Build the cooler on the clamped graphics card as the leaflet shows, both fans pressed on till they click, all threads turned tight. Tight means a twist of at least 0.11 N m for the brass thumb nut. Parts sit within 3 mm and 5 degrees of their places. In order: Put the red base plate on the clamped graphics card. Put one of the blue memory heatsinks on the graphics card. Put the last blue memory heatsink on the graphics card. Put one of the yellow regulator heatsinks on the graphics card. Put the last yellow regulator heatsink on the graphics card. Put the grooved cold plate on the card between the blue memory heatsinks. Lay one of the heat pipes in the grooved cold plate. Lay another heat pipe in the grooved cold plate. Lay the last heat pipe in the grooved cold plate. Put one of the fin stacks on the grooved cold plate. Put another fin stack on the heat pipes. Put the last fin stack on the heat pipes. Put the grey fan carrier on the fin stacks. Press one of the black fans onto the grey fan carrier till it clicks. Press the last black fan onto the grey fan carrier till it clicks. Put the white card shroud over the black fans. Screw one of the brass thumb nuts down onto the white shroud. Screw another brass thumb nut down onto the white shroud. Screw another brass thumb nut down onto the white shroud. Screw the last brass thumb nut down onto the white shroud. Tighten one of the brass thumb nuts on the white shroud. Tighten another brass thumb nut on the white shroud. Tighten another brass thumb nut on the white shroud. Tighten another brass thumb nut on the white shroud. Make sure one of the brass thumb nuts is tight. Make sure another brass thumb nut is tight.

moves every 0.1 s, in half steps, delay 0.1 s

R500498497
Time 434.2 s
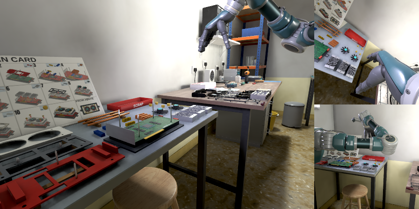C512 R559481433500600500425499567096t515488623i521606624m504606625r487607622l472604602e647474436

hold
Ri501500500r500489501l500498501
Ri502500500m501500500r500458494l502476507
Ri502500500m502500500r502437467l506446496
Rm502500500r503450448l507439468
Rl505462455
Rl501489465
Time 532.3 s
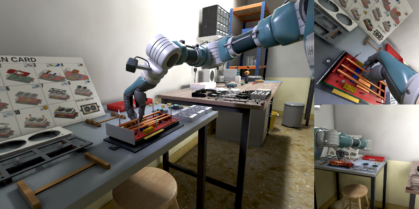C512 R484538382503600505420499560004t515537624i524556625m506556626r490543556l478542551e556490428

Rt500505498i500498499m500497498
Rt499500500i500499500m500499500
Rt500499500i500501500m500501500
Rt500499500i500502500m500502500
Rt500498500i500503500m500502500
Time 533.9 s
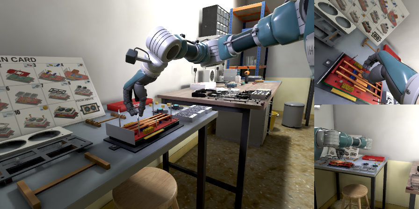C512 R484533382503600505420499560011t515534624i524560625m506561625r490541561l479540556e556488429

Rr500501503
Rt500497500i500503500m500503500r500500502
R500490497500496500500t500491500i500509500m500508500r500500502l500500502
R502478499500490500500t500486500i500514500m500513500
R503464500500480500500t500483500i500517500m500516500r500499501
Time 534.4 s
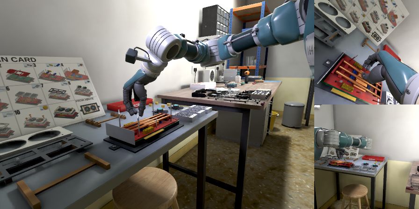C512 R484532382502600505419499559022t515528624i524566625m506566625r490541565l478540558e556487429

R507456502499472498500t500482500i500517500m500517500r500499501l501499501
R514450507497466500500t500486500i500513500m500514500
R520450514497464500500e556468533
R531460523498462501500e571470536
R539472530500460500500
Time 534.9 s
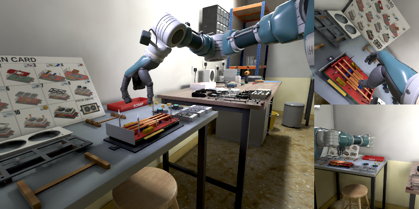C512 R487521384502600504407500536064t515507625i524586625m506587625r490540566l479539560e567480436

R546490534499460498500
R546500534499462498500
R546512534497462500500
R545516533497462500500
R546518534497462500500
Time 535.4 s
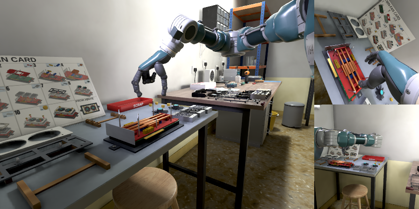C512 R498520393501600503400501503066t515506625i524587625m506587625r490540566l479539560e589478442

R545518533499460498500
R545518533499460498500
R545518533500460500500
R546518534498462501500
R546520534499462498500
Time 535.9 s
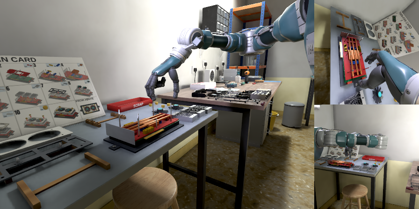C512 R509525402500600503405501469066t515506625i524587625m506587625r490540566l479539560e608477442

R544520536499462498500
R543520534499460498500
R545522533498460501500
R543524531498460501500
R542528530500460500500
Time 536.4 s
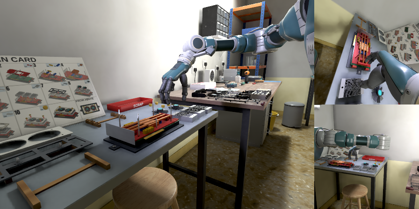C512 R520530411499600501420500440066t515506625i524587625m506587625r490540566l479539560e618476441

R537532527499460498500
R530536522499464498500
R522536516499470498500
R512528508500478500500
R506520500500484500500
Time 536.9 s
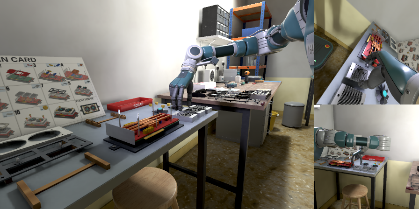C512 R527539417500600500441500419066t515506625i524587625m506587625r490540566l479539560e618478440

hold
hold
R500500497
hold
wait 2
R502510499
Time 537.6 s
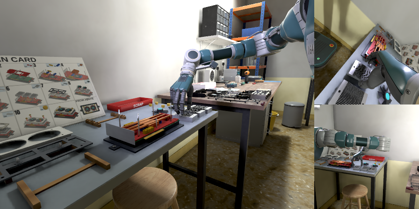C512 R527541417500600500445500416066t515506625i524587625m506587625r490540566l479539560e617479441

R502522499
R502528499
R500522497
R500512497501500502500
R500504497
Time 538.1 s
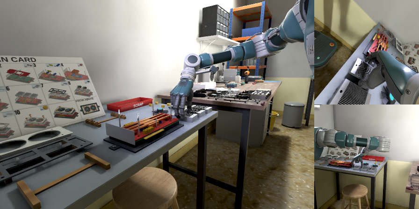C512 R527546417500600500445500416066t515506625i524587625m506587625r490540566l479539560e617480441

hold
hold
Rt500506500i500493500m500494500
Rt500511500i500489500m500489500
Rt500503500i500498500m500499500
Rt500507499i499498500m500498499r500500498l500501498
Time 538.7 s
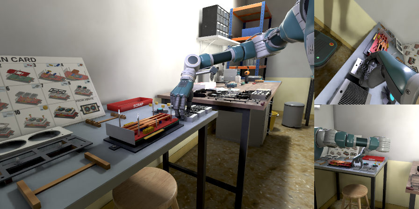C512 R527546417499600500445500416055t515512625i524581625m506582625r490540566l479539560e617480441

Rt501513499i499495500m500496499r500500497l501500497
Rt501516498i499492500m500493499r500500497l501500497
R500490497r500500497l501500497
R500476497t501517498i500489499m500491499r500500497
R500454497r500500497l500500498
R500430497r500500497l500500498e511476501
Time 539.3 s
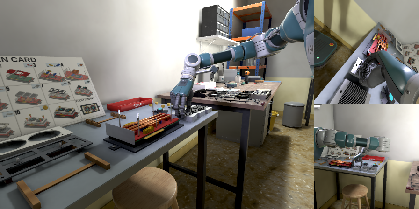C512 R527543417499600500446500416051t515514624i524580626m507581625r490540561l479539555e617479441

R495410494500502500500
R485398486500504500500t501518497r500501497l500501498
R471406470
R451422450500504500500
R435448435r499501499l500501499
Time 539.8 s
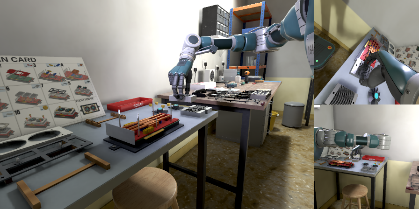C512 R524522414499600500444499417051t515514624i524580626m507580625r490541557l479540552e613475442

R426472424500504500500e414502508
R423490421500504500500e412502505
R422496420500506500500r500501499l500501499
R423502421
R424514423500504500500
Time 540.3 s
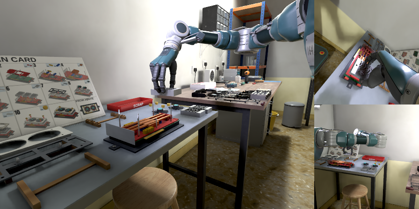C512 R505517395500600500441500420051t515514624i524580626m507580625r490542556l478542551e590476442

R436532433501504502500
R452548449501504502500
R474550470
R490544485498502501500
R498526494
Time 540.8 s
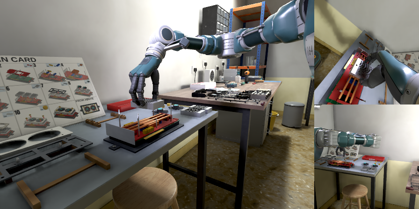C512 R492526383500600500439500421051t515514624i524580626m507580625r490542556l478542551e578481439

hold
R500500497
hold
hold
hold
R502502499501502502500e504494502
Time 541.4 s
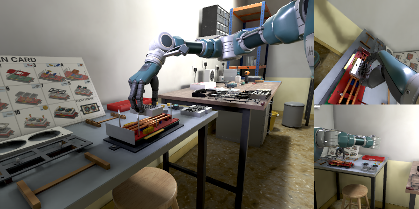C512 R492529383500600499438499421051t515514624i524580626m507580625r490542556l478542551e578482439

R500506497501502504500t503518497r500501500
R502510496
R502512496
R502510499
R500508497
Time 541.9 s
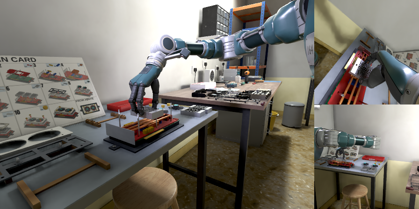C512 R492531383498600500438498422051t516514624i524580626m507580625r490543556l478542551e579483439

R500508497
R500510497t500518497
R502510499
R502510499
R500508497
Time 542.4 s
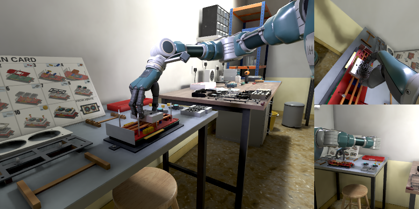C512 R492534383498600500438498422051t515514624i524580626m507580625r490543556l478542551e579484439

R500510497
R500508497
R502508499
hold
R500498497
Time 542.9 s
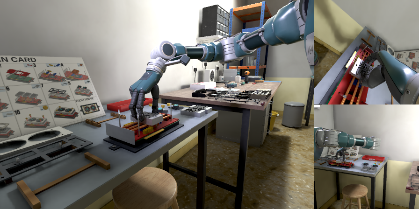C512 R492536383497600500438498422051t515514624i524580626m507580625r490543556l478542551e579485439

hold
hold
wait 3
R502500499t501516498i499491499m499493498
R503500497t500507499i499496499m500497499
Rt500499500i500501500m501500500
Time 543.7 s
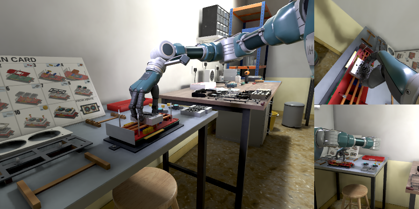C512 R492536383498600500438498422051t515514624i524580625m506580625r490543556l478542551e579485439

Rt500499500m500501500
Rt500499500i500502500m500502500
Rt500498500i500502500m500502500
Rt500496500i500504500m500504500
Rm500503500
Rr500500503l500499501
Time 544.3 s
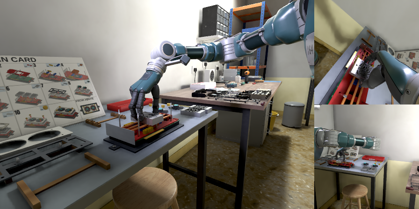C512 R492536383498600500438498422061t515509624i524585626m507585625r490543556l478542551e579485439

Rr500499504l501498505
Rr500496505l500498504
R500492497r500498505l501499506
R500480497t500501500r500500504
R500472497r500501503l501499504
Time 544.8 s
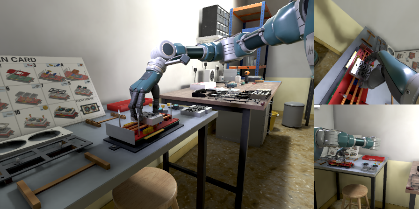C512 R492534383498600500438499422062t515508624i524585626m507585625r490540563l479540558e579484439

R500474497r500500502l500500502
R500482497l500500501
Rr500499501
hold
Rr500500501
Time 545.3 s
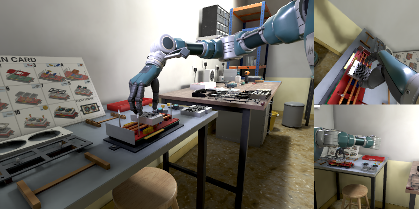C512 R492531383498600500438498422062t515509624i524585626m507585625r490540566l479539560e578483439

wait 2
R504490502500506500500t500499500i500501500m499501500
R510480505500512500500t500493500i500506500m499506500
R521474518500522500500t500488500i500512500m500512500
R533474532500530500500t500484499i499512500m500516500
R545478546500536500500t500485498i499512499m500515500
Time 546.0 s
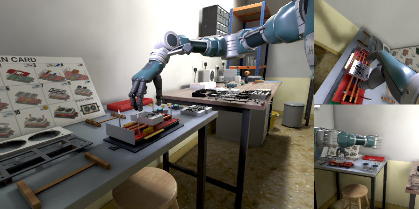C512 R495527386498600500428498431085t515497624i524597626m506597625r490540566l479539560e585480441

R551484549500538500500i500509499
R552490550500540500500
R550492552500540500500t500499500
R552492553502540499500
R552492553500540497500
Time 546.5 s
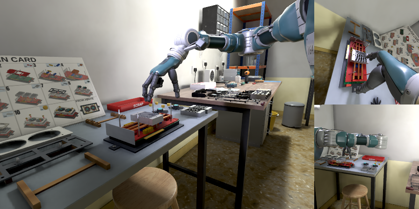C512 R508524400498600500409498459096t515488623i524606624m506606625r490540566l479539560e606477442

R552494550499540498500
R550494552500540500500
R552494553500540500500
R552492553502540499500
R553494552502540499500
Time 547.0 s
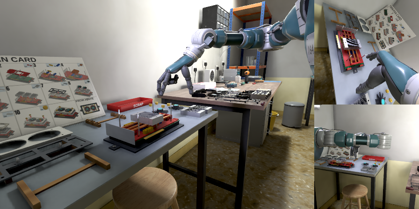C512 R521522413498600500400498493096t515488623i524606624m506606625r490540566l479539560e625473439

R550494552500538500500
R550498552500538500500
R550502552500540500500
R551516549502540499500
R545530546499540498500
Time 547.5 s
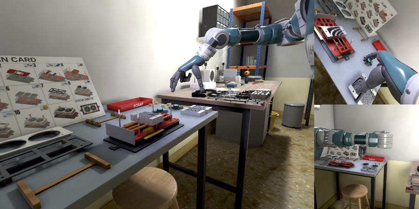C512 R533523427498600500404498527096t515488623i524606624m506606625r490540566l479539560e639468433

R536548535499540498500
R525558526500540500500
R515562514502536499500
R508556506502532499500
R502542499500524500500
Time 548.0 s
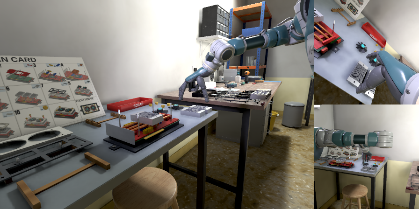C512 R539536433499600500417499556096t515488623i524606624m506606625r490540566l479539560e640468433

R500528497500516500500
R500512497
hold
hold
hold
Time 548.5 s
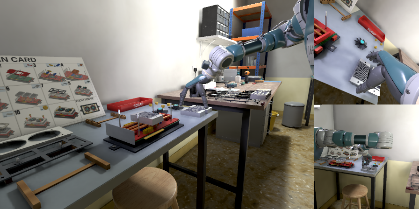C512 R539540433499600500421499562096t515488623i524606624m506606625r490540566l479539560e638470434

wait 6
R497512497
R496526498
R496532498
R499526498
R500516497
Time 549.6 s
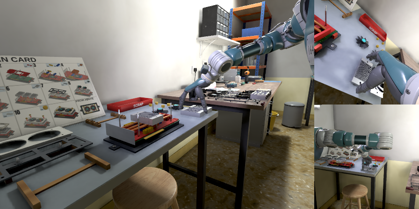C512 R538545433499600500421499562096t515488623i524606624m506606625r490540566l479539560e636471435

hold
hold
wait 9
Rt500509501i500493501m500496500
Rt500510501i500492501m500490500
Rt500509501i500493500m500489500
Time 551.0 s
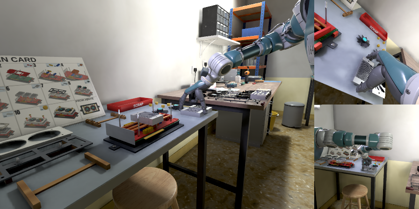C512 R539546433499600500421499562092t515494624i524600625m506602625r490540566l479539560e636471435

Rt500501501i500500501m500495500
Rt500509501i500496501m500499500r500500499
Rt500517502i499492502m500496501r500500497l500500498
Rt501524501i499489501m500492500l501500497
Rt501521502m500491501r500500497
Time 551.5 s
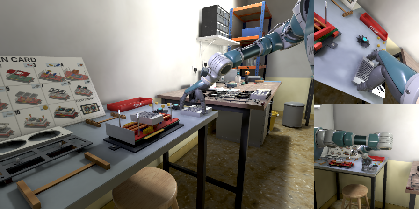C512 R539546433499600500421499562089t515496624i524600625m506601625r490540564l479539558e636471435

R500494497i499488502r500500497l501501497
R498480494m500490501r500500497
R491462487r500500497l500500498
R471446470m500491500r500500497l500500498
R452440451
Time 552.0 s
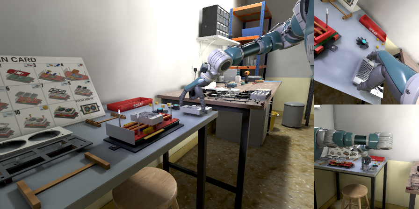C512 R536540431499600500421499562089t515496624i524600625m506600626r490540559l479540554e635471435

R435440435r500501498l500501498e424518529
R428442427e404514531
R426442424
R428444424r499501499l500501499
R427444423
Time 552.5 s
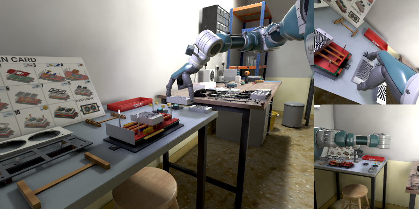C512 R519526414499600500421499562089t515496624i524600625m506600625r490541557l479541552e611475442

R427450426
R431466430r500501499l500500499
R443486441e406500492
R466508461
R483518480
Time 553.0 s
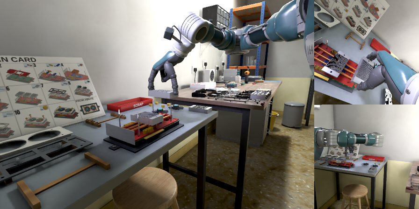C512 R504520399499600500421499562089t515496624i524600625m506600625r490542556l478542551e584476441

R496514493
R500504497
hold
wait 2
R502502496502500499500
R502506496503500497500
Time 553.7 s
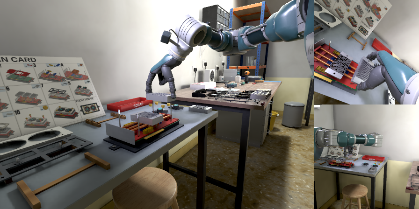C512 R504522399499600500421499562089t515496624i524600625m506600625r490542556l478542551e584477441

R503510495503500497500
R502510496
R503510497503500500500
R502510499
R500512497
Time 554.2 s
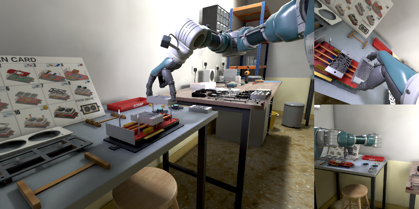C512 R504525399500600502421499562089t515496624i524600625m506600625r490542556l478542551e583478441

R500512497
R500512497
R502510499
R500510497
R500510497500500500500
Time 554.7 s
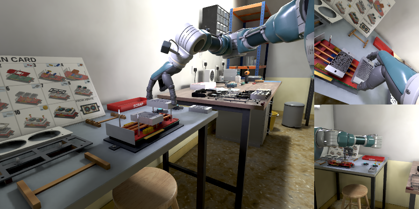C512 R504528399500600502421499562089t515496624i524600625m506600625r490542556l478542551e583480441

R500510497t500521501i500490501r500501500
R502510499
R502512499
R502512499
R500510497
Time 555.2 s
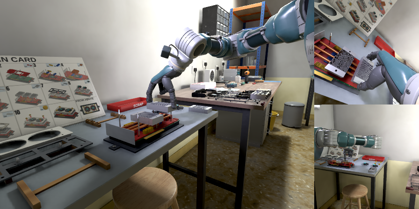C512 R504532399501600502421499562089t515496624i524600625m506600625r490543556l478542551e583482441

R500510497
R500510497
R500512497
R500510497
R500512497
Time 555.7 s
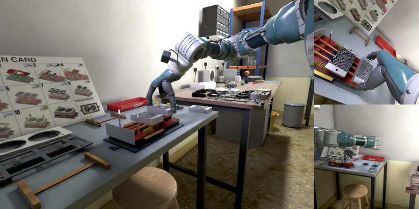C512 R504535399501600502421499562089t515496624i524600625m506600625r490543556l478542551e583483440

R500510497
R502510499
R502506499
R502504499
R500498497
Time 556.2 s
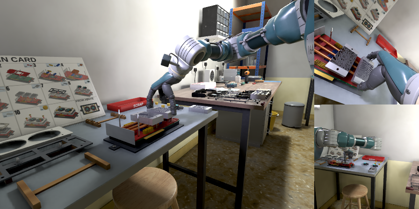C512 R504536398500600502421499562089t515496624i524600625m506600625r490543556l478542551e583484440

hold
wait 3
Rt501520501i499489502
R502500499t501511501i500494501m500495500
Rt500501500i500499500m500499500
Rt500499500i500501500m500501500
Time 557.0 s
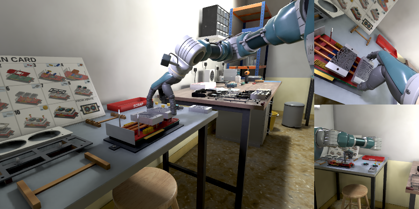C512 R504536399500600502421499562090t515496624i524600625m506601625r490543556l478542551e583484440

Rt499498500i500501500m500501500
Rt500498500i500502500m500502500
Rt500498500i500503500m500503500
Rt500496499i500503500m500504500r500499502l500499501
Rt500497500m500502500r500500504l501498505
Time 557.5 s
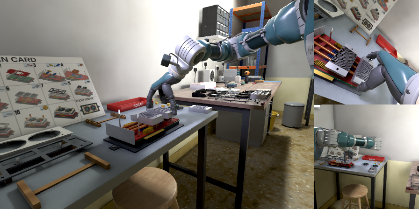C512 R504536399500600502421499562096t515492624i524604624m506604625r490543556l478542551e583484440

Ri499500500m500500501r500499504l500499504
Ri499499500m500499500r500497504l500499503
Rr500497504l500500502
Rr500499505
R500492497t501502500l501500502
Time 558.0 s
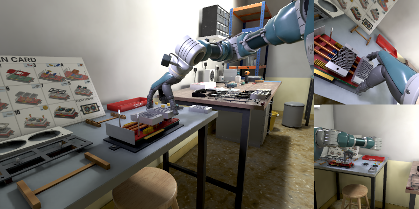C512 R504536398500600502421499562096t515488623i524604624m506604625r490540563l478540556e583484440

R500480497
R500462497t500501500l500500502
R502446499l500500502
R502442499
R500454497
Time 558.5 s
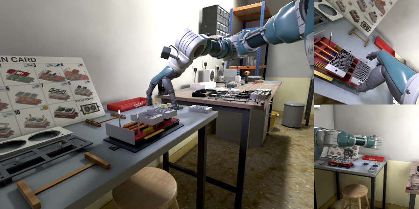C512 R504528399500600502421499562096t515490623i524604624m506604625r490540566l478540559e583480441

R500472497l500499501
R500488497
hold
hold
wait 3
R500500497
